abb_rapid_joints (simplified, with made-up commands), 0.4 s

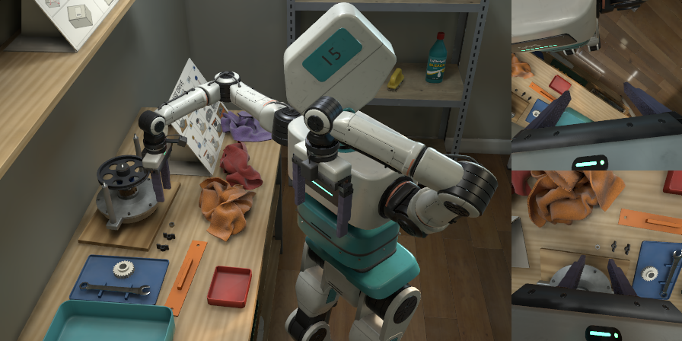R joints 100 94 -99 106 90 -91 61, 347 -509 143, 0 0 -100, 75 66 1, 54. L joints 156 36 -104 107 -33 101 -110, 272 139 447, 0 0 -100, 0 100 0, 128. Torso joints 392. Base. Camera 951 866 1330, -46 -65 -61, -80 60 -4
T_ROB_R: MoveAbsJ [100.3,94.1,-98.7,105.9,89.9,-91.4,60.8], v10, fine, tool0;
T_ROB_R: g_MoveTo 54.1;
T_ROB_L: MoveAbsJ [155.5,36.3,-103.6,107.2,-32.6,101.0,-109.9], v10, fine, tool0;
T_ROB_L: g_MoveTo 128.0;
Set_torso [391.8];
Set_base [0.0,0.0,0.0];

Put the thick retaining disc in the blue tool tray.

T_ROB_R: MoveAbsJ [103.7,89.8,-91.2,95.6,91.6,-102.5,54.9], v200, fine, tool0;
T_ROB_L: MoveAbsJ [155.5,36.3,-103.6,107.1,-32.6,101.0,-109.9], v10, fine, tool0;
